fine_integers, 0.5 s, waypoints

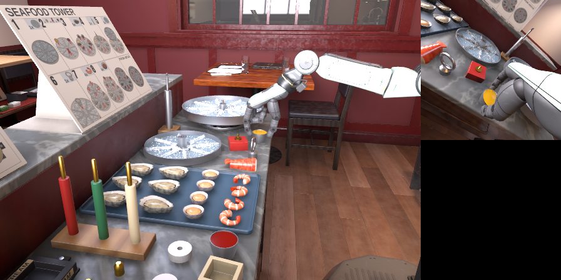R 536 -10 32, 2 0 -100, 100 2 2, 26, tips 20 25 149, 20 88 150, 8 52 84, -13 49 74. Base. Camera 447 1031 404, 22 -91 -36, -97 -24 0
53603,-988,3213,21913,22355,210,2625,1977,2465,14866,1995,8796,14980,789,5202,8378,-1323,4857,7446,0,0,0

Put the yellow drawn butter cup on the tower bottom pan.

53797,-940,5013,21913,22355,210,1129,2061,3315,14754,2017,7987,14877,789,5185,7742,-1322,4958,6975,0,0,0
